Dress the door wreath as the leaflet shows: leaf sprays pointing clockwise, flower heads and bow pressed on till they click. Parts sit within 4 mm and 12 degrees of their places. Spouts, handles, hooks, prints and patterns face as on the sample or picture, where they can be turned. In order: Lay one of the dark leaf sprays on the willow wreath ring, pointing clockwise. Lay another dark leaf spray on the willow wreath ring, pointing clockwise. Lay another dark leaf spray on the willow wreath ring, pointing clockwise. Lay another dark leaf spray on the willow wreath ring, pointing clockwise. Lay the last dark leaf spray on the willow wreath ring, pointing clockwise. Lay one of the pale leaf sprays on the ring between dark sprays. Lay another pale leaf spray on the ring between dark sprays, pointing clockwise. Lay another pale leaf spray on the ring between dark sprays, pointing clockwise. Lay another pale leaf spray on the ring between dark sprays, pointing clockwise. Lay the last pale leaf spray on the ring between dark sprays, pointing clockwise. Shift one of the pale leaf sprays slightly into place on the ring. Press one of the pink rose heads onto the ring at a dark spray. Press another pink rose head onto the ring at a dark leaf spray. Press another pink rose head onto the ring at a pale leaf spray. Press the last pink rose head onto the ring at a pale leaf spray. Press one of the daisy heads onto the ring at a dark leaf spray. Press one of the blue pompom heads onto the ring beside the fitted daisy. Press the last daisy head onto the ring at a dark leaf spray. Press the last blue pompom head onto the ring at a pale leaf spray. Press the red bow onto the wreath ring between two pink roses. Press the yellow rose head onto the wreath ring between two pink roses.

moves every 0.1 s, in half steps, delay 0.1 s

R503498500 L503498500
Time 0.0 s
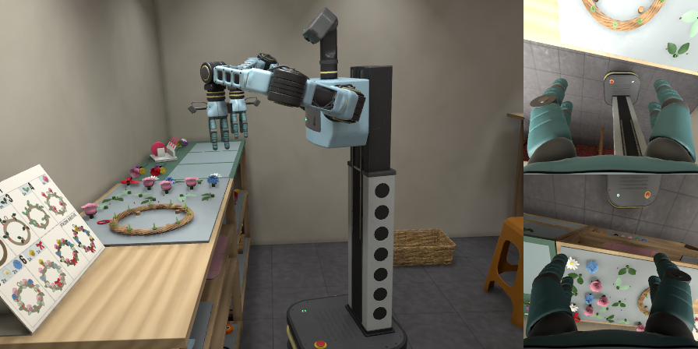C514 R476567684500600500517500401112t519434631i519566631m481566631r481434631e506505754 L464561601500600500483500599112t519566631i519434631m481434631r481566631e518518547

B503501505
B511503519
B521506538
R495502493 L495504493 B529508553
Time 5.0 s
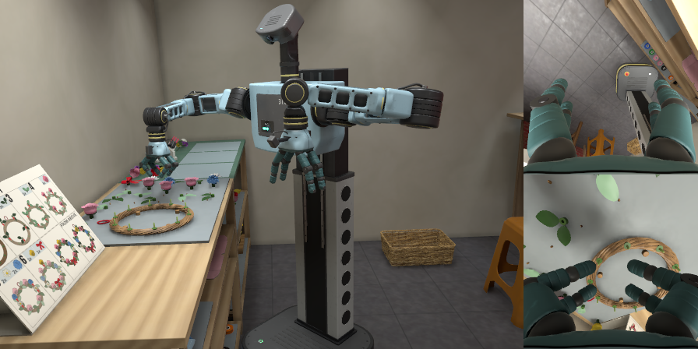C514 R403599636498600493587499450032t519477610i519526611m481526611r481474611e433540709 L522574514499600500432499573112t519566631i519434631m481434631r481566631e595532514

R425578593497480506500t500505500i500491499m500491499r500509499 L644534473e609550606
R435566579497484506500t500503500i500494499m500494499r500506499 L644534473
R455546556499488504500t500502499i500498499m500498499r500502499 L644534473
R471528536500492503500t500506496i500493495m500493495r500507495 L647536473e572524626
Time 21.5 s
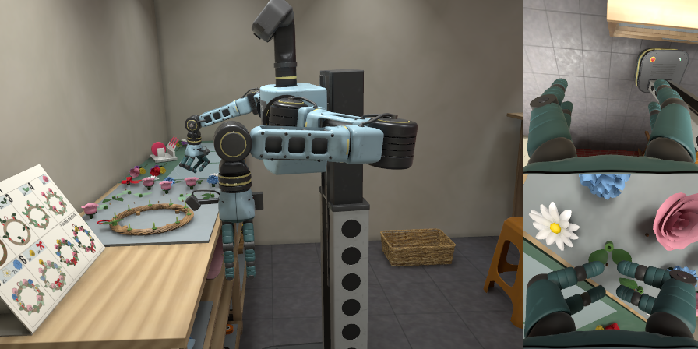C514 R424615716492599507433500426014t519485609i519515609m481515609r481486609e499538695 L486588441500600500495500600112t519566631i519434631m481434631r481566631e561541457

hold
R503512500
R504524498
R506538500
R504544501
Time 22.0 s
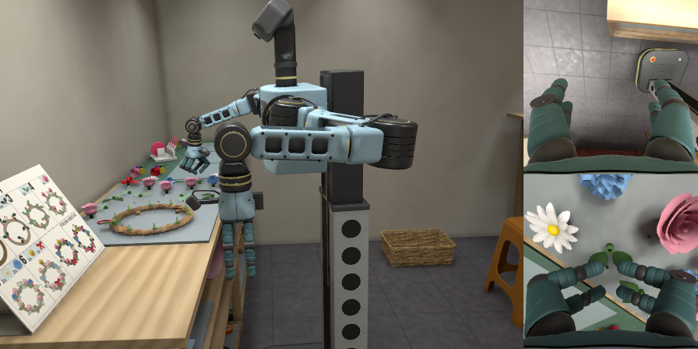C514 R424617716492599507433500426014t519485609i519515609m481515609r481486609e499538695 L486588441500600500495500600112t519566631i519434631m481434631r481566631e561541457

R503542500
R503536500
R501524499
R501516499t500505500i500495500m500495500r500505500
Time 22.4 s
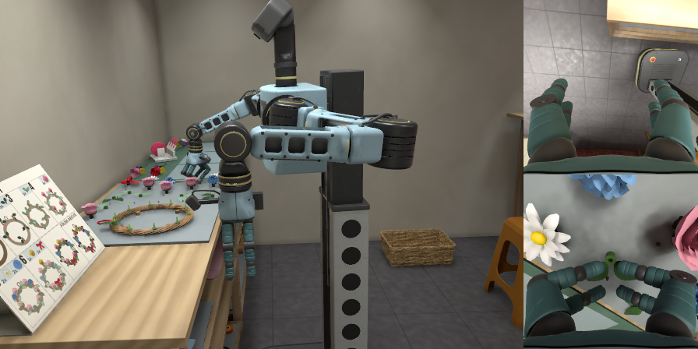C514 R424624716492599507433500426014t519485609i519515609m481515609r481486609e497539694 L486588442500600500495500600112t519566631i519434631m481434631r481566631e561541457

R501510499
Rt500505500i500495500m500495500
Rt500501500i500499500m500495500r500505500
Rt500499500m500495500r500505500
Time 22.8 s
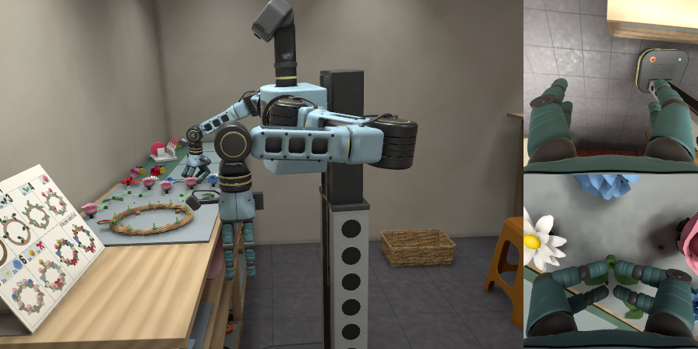C514 R424625716492599507433500426006t519489609i519512609m481510609r481490609e496539694 L486588441500600500495500600112t519566631i519434631m481434631r481566631e561541457

Ri500501500m500495500r500505500
Rt500501500i500499499m500499499r500500499
R501502501t500503499i500496498m500498497r500502497
Rm500498497
Rt500503499i500496498
R500498500i500495498m500497498r500503498
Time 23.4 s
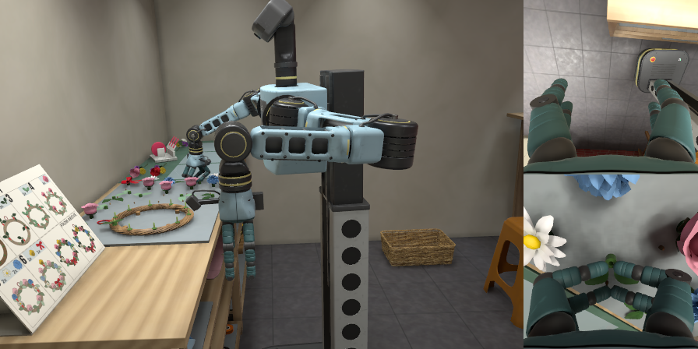C514 R424625716492599507433500426005t519490608i519511608m481506608r481493608e496539694 L486589441500600500495500600112t519566631i519434631m481434631r481566631e561541457

R500494500t500503498i500494497
R500488500t500504498m500496497r500504497
R501470493500496500500i500493495m500495497r500505497
R503446479500488500500t500503498i500495496m500497498r500503498
R501424448500472500500t500502499i500496498m500499500r500501500
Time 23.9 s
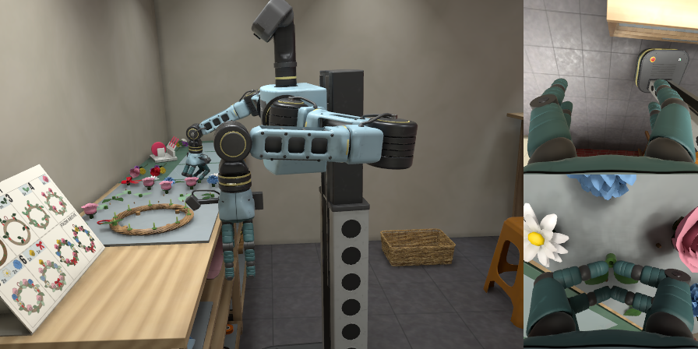C514 R424623715492599507434500425005t519490609i519511609m481506607r481494607e496539694 L486588442500600500495500600112t519566631i519434631m481434631r481566631e561541457

R502412408500452500500m500499499
R503418368500430500500t500503498i500495497m500498498r500502499
R504436337500414500500m500497498r500503498
R507460315500404500500t500504497i500494495m500496497r500504497
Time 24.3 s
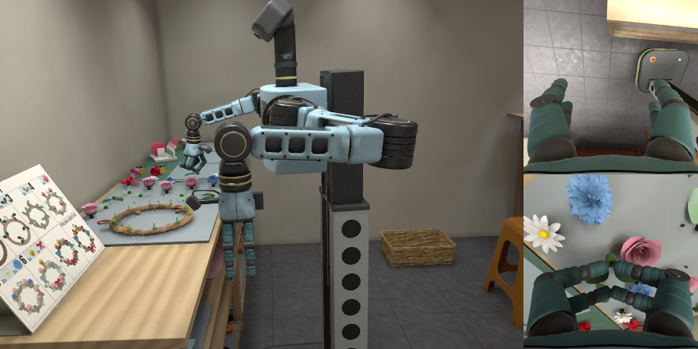C514 R424610700490599505457500410005t519490609i519511609m481506608r481493608e503538695 L486588442500600500495500600112t519566631i519434631m481434631r481566631e561541457

R507480306499398499500i500493495r500505497
R510492303499396499500t500505497m500495497
R514498301499396499500r500505497
R517500301499396499500
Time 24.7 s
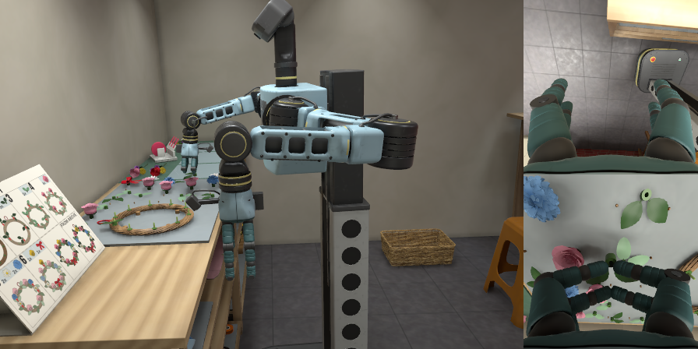C514 R425606669489599500511501401004t519490609i519511609m481506608r481494608e502537695 L486588441500600500495500600112t519566631i519434631m481434631r481566631e561541457

R521502302497396497500e413492481 Le501500499
R522500305497396497500e396488469
R525502307499396499500e382486458
R526504309499396499500e372490442
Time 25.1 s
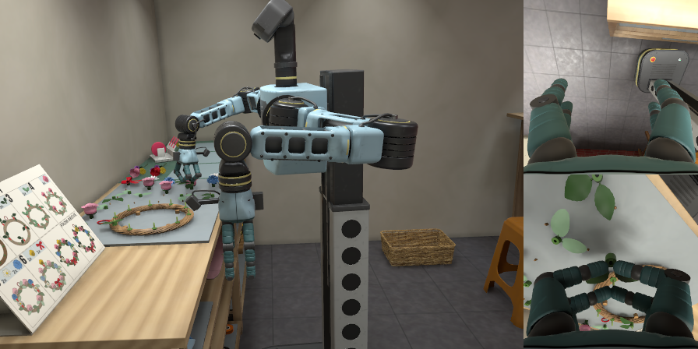C514 R428606637492599494564501423004t519490609i519511609m481506608r481494608e489537692 L486589441500600500495500600112t519566631i519434631m481434631r481566631e561541457

R529508311499396499500e368492425
R528510324496402499500e376496413
R527512344496414499500
R522510380497432500500
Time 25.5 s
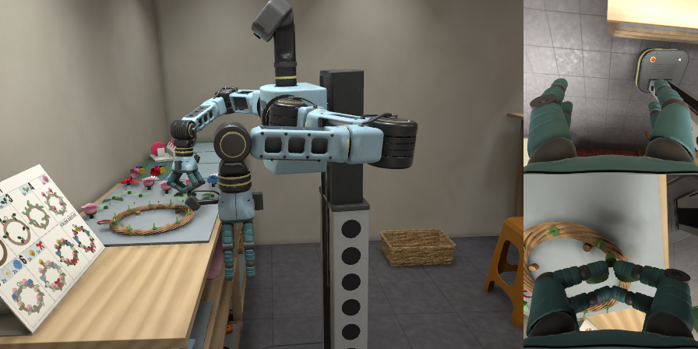C514 R432607607497600491595500469004t519490609i519511609m481506608r481494608e468535681 L486589441500600500495500600112t519566631i519434631m481434631r481566631e561540457

R515508420497454500500
R510504456497474500500
Rt500504497m500496497r500503497
R504502496t500502499i500495497m500498499r500501499
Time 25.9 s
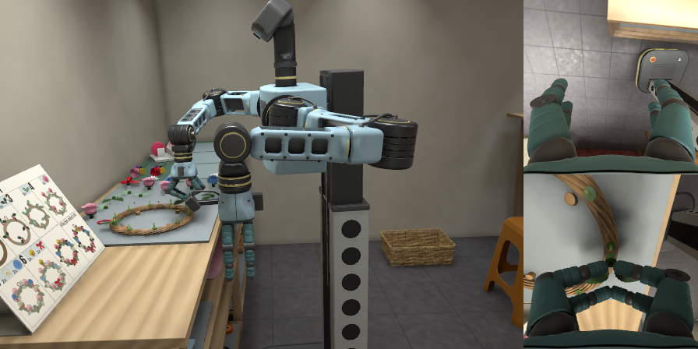C514 R434609594499599490600500494004t519490609i519511609m481506608r481494608e458536671 L486589441500600500495500600112t519566631i519434631m481434631r481566631e561540457

Ri500496497m500499499
R501502501
hold
hold
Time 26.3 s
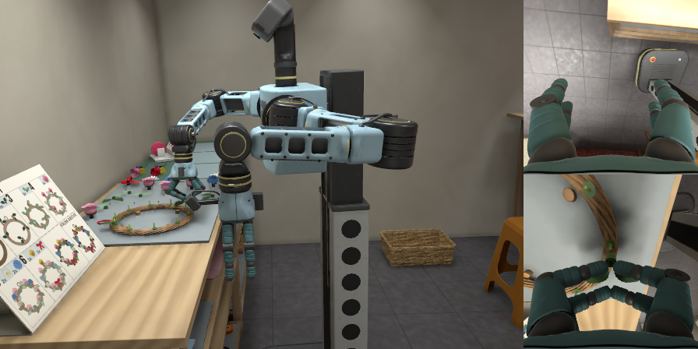C514 R434609594499599489600500495005t519490609i519510609m481506608r481493608e457536670 L486589441500600500495500600112t519566631i519434631m481434631r481566631e561540457

hold
hold
hold
R502500504
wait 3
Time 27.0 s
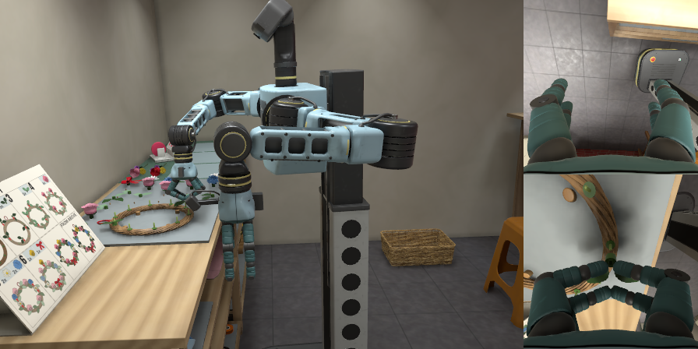C514 R434609594499599489600500495005t519490609i519510609m481506608r481493608e457536671 L486589441500600500495500600112t519566631i519434631m481434631r481566631e561540457

hold
R501518501500502500500
R501538501501504501500
R501546501
R501540501
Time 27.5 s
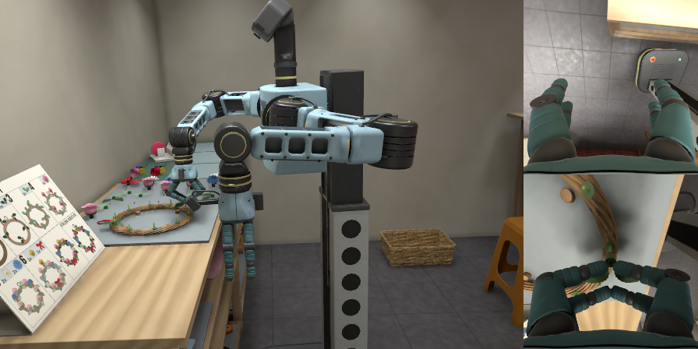C514 R434612594499599490600500494005t519490609i519510609m481506608r481493608e457537670 L486589441500600500495500600112t519566631i519434631m481434631r481566631e561540457

R501532501
R501526501
R501520501
R501516501
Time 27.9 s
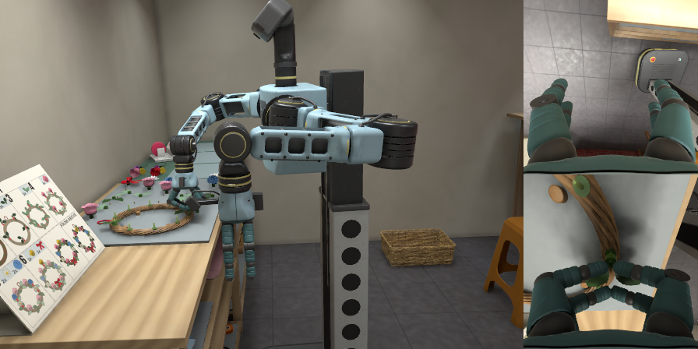C514 R434618594499600490600500494005t519490609i519510609m481506608r481493608e456540669 L486589441500600500495500600112t519566631i519434631m481434631r481566631e561540457

R501510501
R501506501
hold
hold
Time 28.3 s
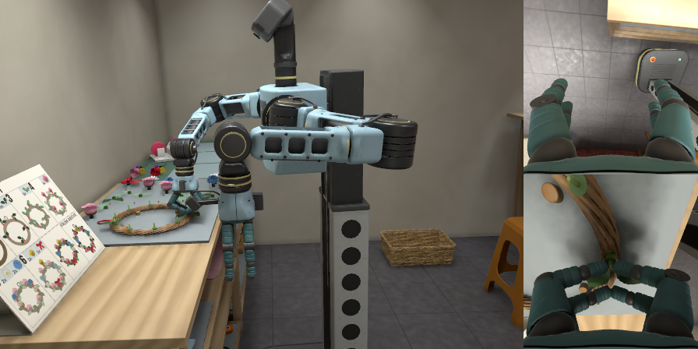C514 R434620594499600490600500493004t519490609i519510609m481506608r481493608e456541669 L486589441500600500495500600112t519566631i519434631m481434631r481566631e561540457

hold
R500500500499508499500
R499500501499516499500
R499500501499520499500
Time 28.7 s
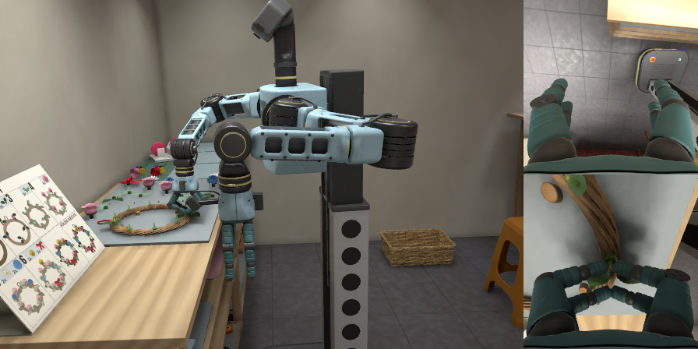C514 R434620594499599490600500493004t519490609i519510609m481506608r481493608e456541669 L486589441500600500495500600112t519566631i519434631m481434631r481566631e561540457

R497500503500520500500
R499500501500514500500
hold
hold
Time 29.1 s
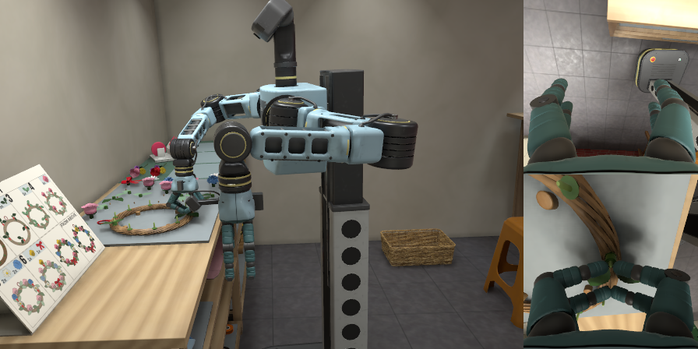C514 R433620594498599490598500482004t519490609i519510609m481506608r481493608e456541669 L486589441500600500495500600112t519566631i519434631m481434631r481566631e561540457

hold
R501498501i500498498m500499499r500501499
Rt500501500i500499500r500501500
R501494501t500499500i500501500m500501500r500499500
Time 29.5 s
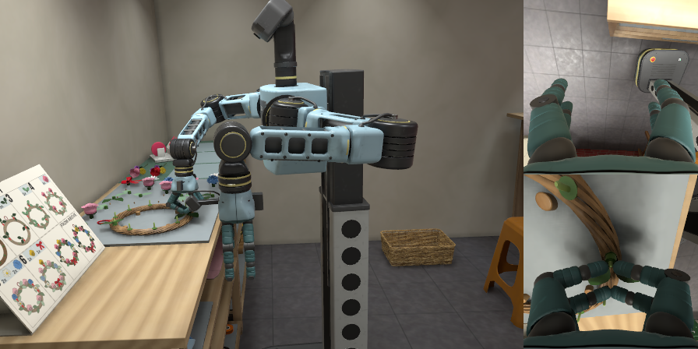C514 R433620594498599490598500481005t519490609i519510609m481506608r481493608e456541669 L486589441500600500495500600112t519566631i519434631m481434631r481566631e561540457

R502490504t500496500i500503500m500503500r500497500
R505478512t500494500i500505500m500505500r500495500e508482512
R507470525499498501500t500496500i500504500m500507500r500493500
R513470555499496501500m500506501r500494501
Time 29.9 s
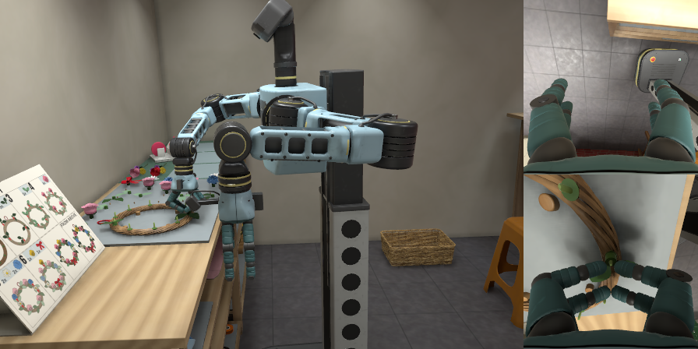C514 R433619594498599490598500481010t519487609i519513609m481509608r481491608e457541669 L486589441500600500495500600112t519566631i519434631m481434631r481566631e561540457

R522478587500494500500
R529488620500492500500
R536494645500490500500
R540498659500488500500
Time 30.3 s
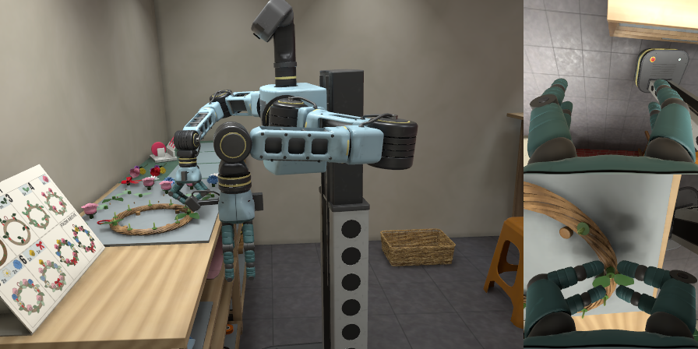C514 R436615606498599489599500484014t519485609i519515609m481514609r481486609e466538679 L486589441500600500495500600112t519566631i519434631m481434631r481566631e561541457

R540500665501488499500
R540500665501488499500
R539500661501488499500
R535500644503490500500
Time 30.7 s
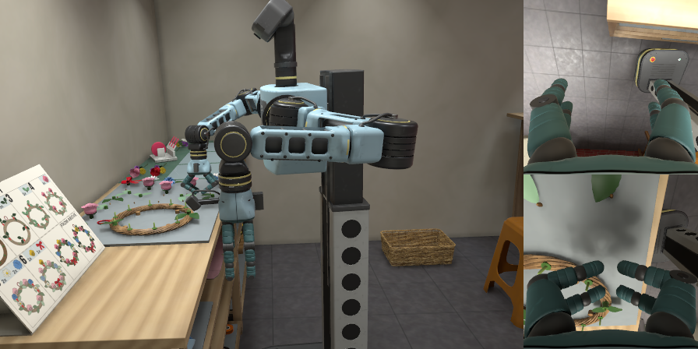C514 R442614632499599488600500490014t519485609i519515609m481515609r481485609e491538693 L486589441500600500495500600112t519566631i519434631m481434631r481566631e561540457

R531502621503492500500
R522502584503494500500
R513502552e542508498
R506500524e520510499
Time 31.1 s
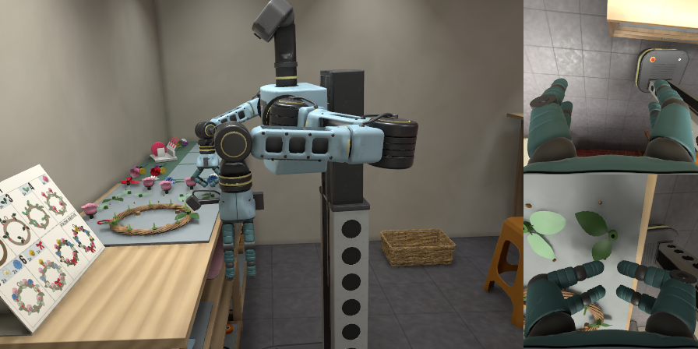C514 R447614653499599489600500495014t519485609i519515609m481515609r481485609e511538696 L486588441500600500495500600112t519566631i519434631m481434631r481566631e561540457

Re506506500
R502502504
hold
hold
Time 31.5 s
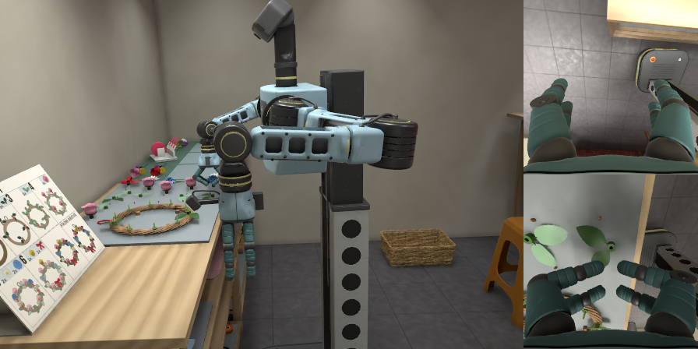C514 R447615656499599489600500496014t519485609i519515609m481515609r481485609e513539695 L486589441500600500495500600112t519566631i519434631m481434631r481566631e561541457

R500500500
hold
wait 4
R499500499
hold
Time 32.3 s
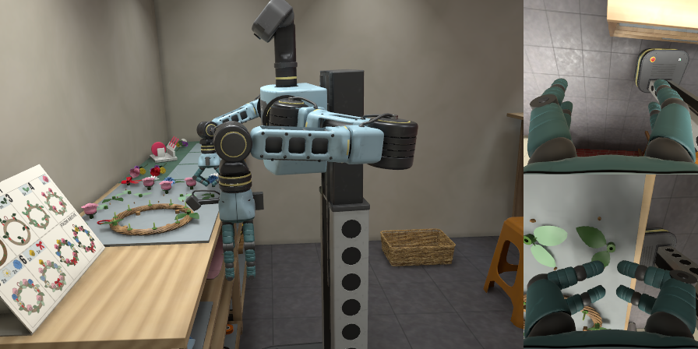C514 R447615656499599489600500496014t519485609i519515609m481515609r481485609e513539695 L486589441500600500495500600112t519566631i519434631m481434631r481566631e561541457

hold
hold
hold
R503512500
R504524501
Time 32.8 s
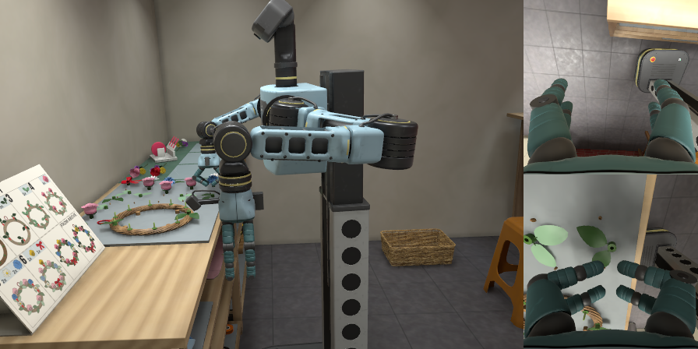C514 R447615656499599489600500496014t519485609i519515609m481515609r481485609e513539696 L486589441500600500495500600112t519566631i519434631m481434631r481566631e561541457

R504538501
R503544500
R503542500
R503536500
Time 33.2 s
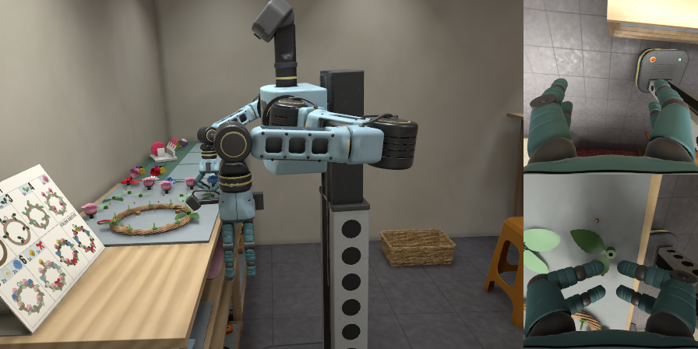C514 R448621656499599489600500496014t519485609i519515609m481515609r481485609e511539696 L486588441500600500495500600112t519566631i519434631m481434631r481566631e561541457

R501524501
R501516499500500500500t500505500i500495500m500495500r500505500
R500510500
R500508500t500505500i500495500m500495500r500505500
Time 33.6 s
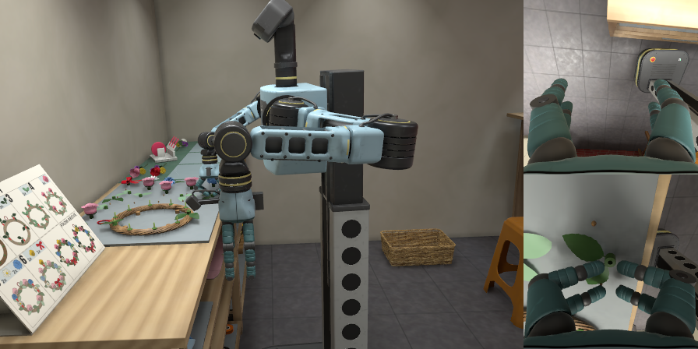C514 R448625655500599489600500496008t519488609i519512609m481512609r481488609e509539696 L486588441500600500495500600112t519566631i519434631m481434631r481566631e561541457

Rt500505500i500495500m500495500r500505500
Rt500500499i500501500m500495500r500505500
Rm500495500r500505500
Rt500501499i500498499m500499499r500501499
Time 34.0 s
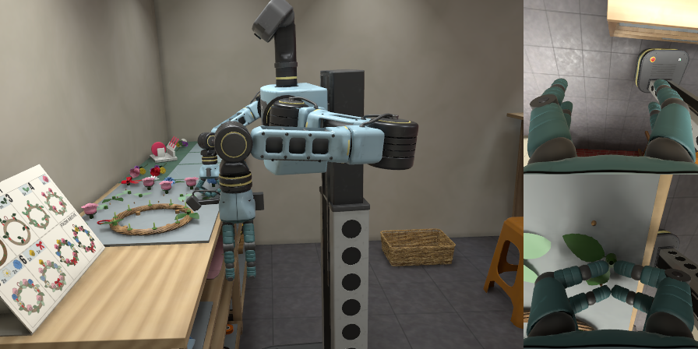C514 R448625655499599490600500496005t519490609i519511609m481507609r481493609e508539695 L486589441500600500495500600112t519566631i519434631m481434631r481566631e561541457

Rt500504499i500495498m500497497r500502497
Rr500502497
R501500501
R501500501t500503498i500494497r500503498
R501496501t500504498m500497498
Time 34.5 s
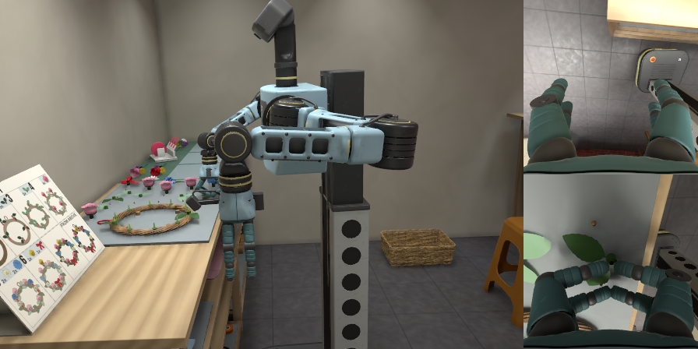C514 R448625655499599490600500496004t519491609i519511609m481506608r481493608e508539695 L486589441500600500495500600112t519566631i519434631m481434631r481566631e561541457

R501490501t500504497i500493496m500496497r500504497
R498474493
R495450482t500504497
R483430456500498500500t500503499i500495497m500498499r500502499
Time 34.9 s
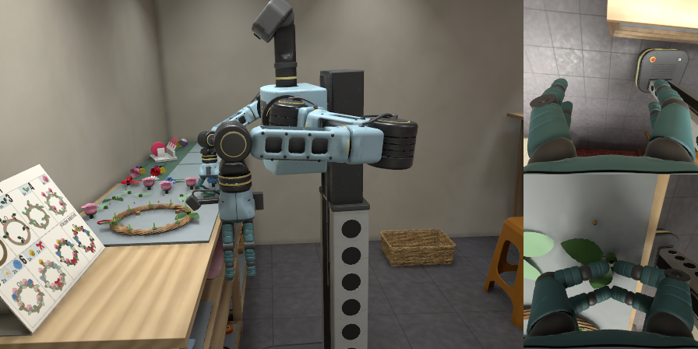C514 R447623655499599489600500496004t519491609i519511609m481506608r481494607e509539696 L486588441500600500495500600112t519566631i519434631m481434631r481566631e561541457

R470420422500496500500t500502499i500496497m500499499r500501499
R457430389500494500500i500495497m500498499r500502499
R448452363500494500500t500503498i500494496m500497498r500503498
R440472348500494500500e336482458
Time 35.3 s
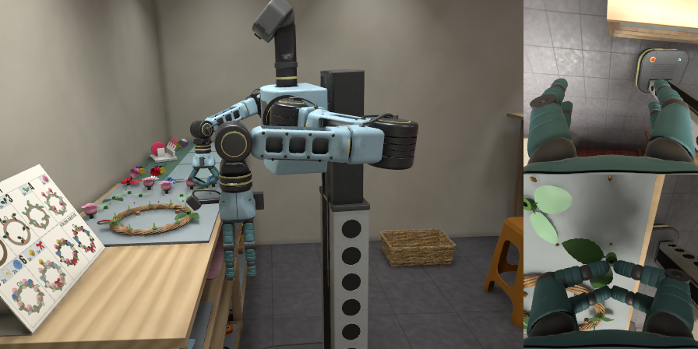C514 R442611642499599490600500498004t519491609i519511609m481506608r481493608e503538695 L486588441500600500495500600112t519566631i519434631m481434631r481566631e561541457

R438488338499494499500t500504497i500493495m500496497r500504497e325482435
R438494335499494499500t500505497i500492495m500495497r500505497e329480412
R438498335497494500500i500492494m500495496e341488393
R438498335499494501500
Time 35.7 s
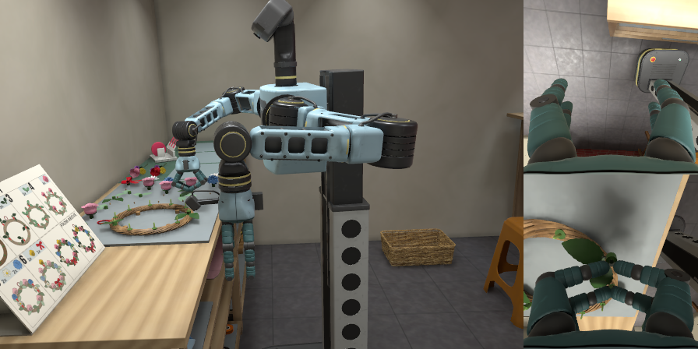C514 R432609616501600490600499501004t519491609i519511609m481506608r481494607e475536686 L486589441500600500495500600112t519566631i519434631m481434631r481566631e561540457

R438498335499494501500
R438500335499494501500
R438500335497494503500
R443500345497494503500
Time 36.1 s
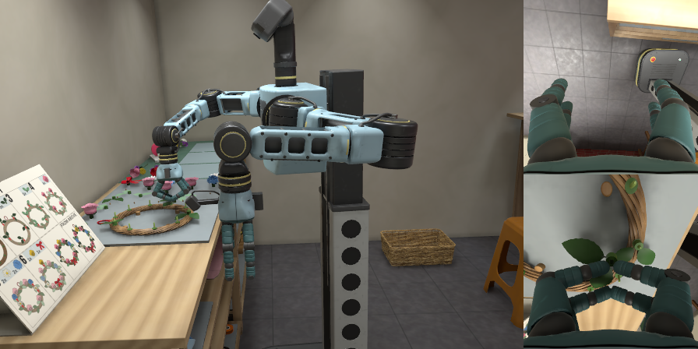C514 R422609589502600491600499505003t519491609i519511609m481506608r481494608e453535665 L486589441500600500495500600112t519566631i519434631m481434631r481566631e561540457

R451500363497494503500
R463500394
R475500432
R485500465
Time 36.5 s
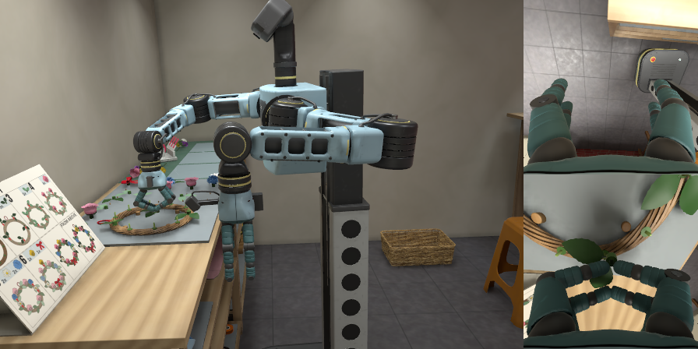C514 R414609568502600491600499508003t519491609i519511609m481506608r481494608e444538643 L486589441500600500495500600112t519566631i519434631m481434631r481566631e561540457

R492500488
Rt500503497i500494495m500497498r500503498
Rt500502499i500496497m500499500r500501500
hold
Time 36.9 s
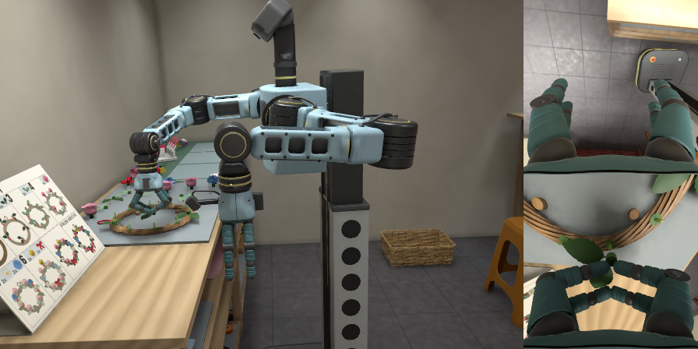C514 R413609565501599490600500508004t519491609i519511609m481506608r481494608e443538639 L486589441500600500495500600112t519566631i519434631m481434631r481566631e561540457

R501500501m500499499r500501499
hold
hold
hold
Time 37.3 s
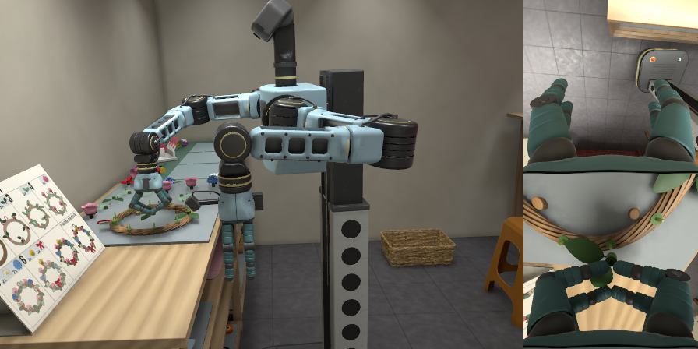C514 R413609564501599490600500508004t519491609i519511609m481507608r481493608e443538639 L486589441500600500495500600112t519566631i519434631m481434631r481566631e561540457

hold
R502500504
hold
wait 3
R499506501500514500500e498496493
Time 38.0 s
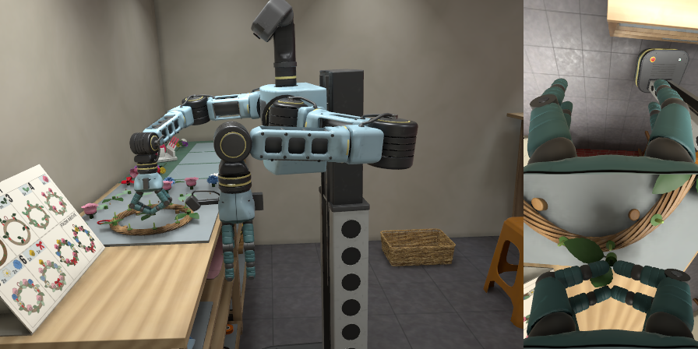C514 R413609565501599490600500508004t519491609i519511609m481507608r481493608e443538639 L486589441500600500495500600112t519566631i519434631m481434631r481566631e561540457

R496514502500528500500
R494522500500532500500
R496526502500526500500
R499524501
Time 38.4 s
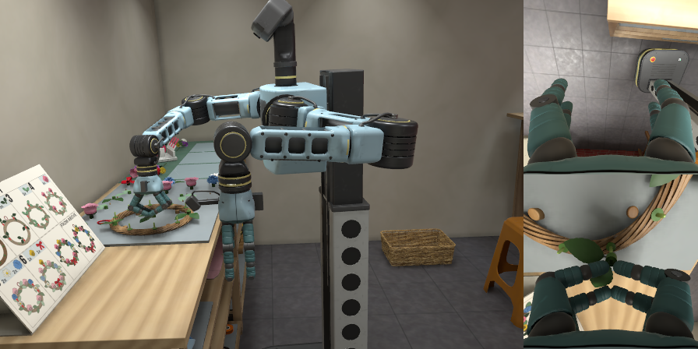C514 R412612565500599490600500495004t519491609i519511609m481507608r481493608e443538638 L486589441500600500495500600112t519566631i519434631m481434631r481566631e561540457

R500520503
R501518501
R501518501
R501520501
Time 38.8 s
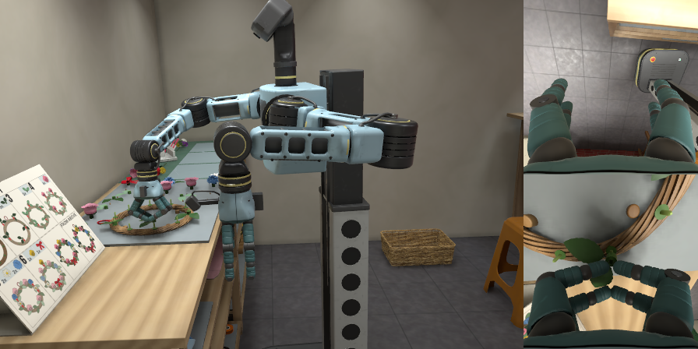C514 R411615565499599490600500491004t519491609i519511609m481507608r481493608e443540638 L486589441500600500495500600112t519566631i519434631m481434631r481566631e561540457

R501520501
R503518503
R503516503
hold
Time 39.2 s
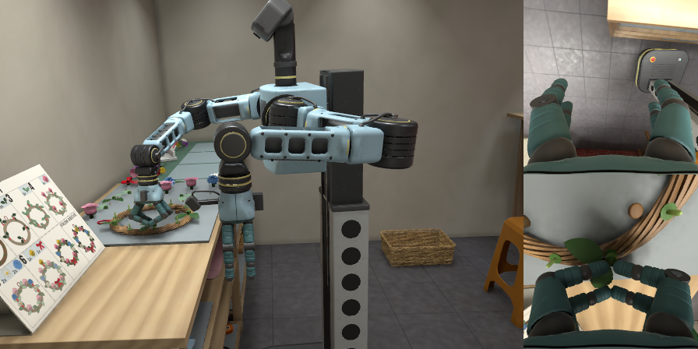C514 R411619564499599490600500491004t519491609i519511609m481507608r481493608e443542637 L486589441500600500495500600112t519566631i519434631m481434631r481566631e561540457

R500506503
hold
hold
hold
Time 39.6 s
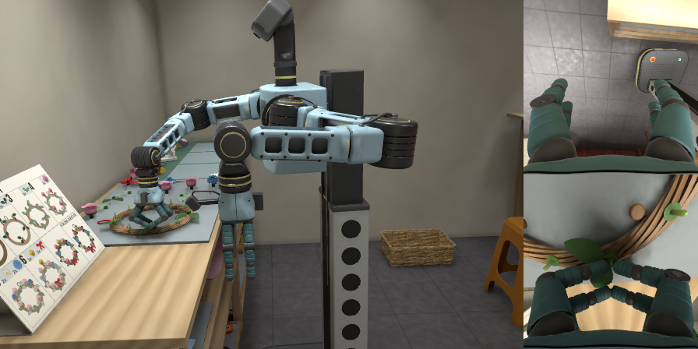C514 R411620565499599490600500491004t519491609i519511609m481507608r481493608e443543637 L486589441500600500495500600112t519566631i519434631m481434631r481566631e561540457

R501498501t500502498i500497498
Rt500501500i500499500m500499500r500501500
R501492501t500499500i500501500m500501500r500499500
R502484504499502501500t500496500i500504500m500504500r500496500
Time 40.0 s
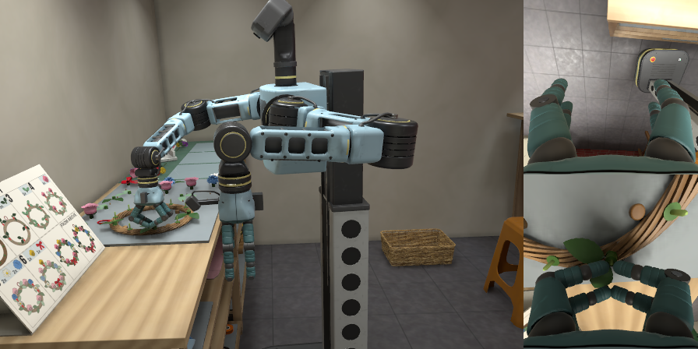C514 R411620565499599490600500491004t519491610i519511609m481507608r481493608e443543637 L486589441500600500495500600112t519566631i519434631m481434631r481566631e561540457

R501466514t500494500i500506500m500506500r500494500
R502452531500504500500i500504500m500507500r500493500
R499448567500508500500r500495501
R496454601499514499500
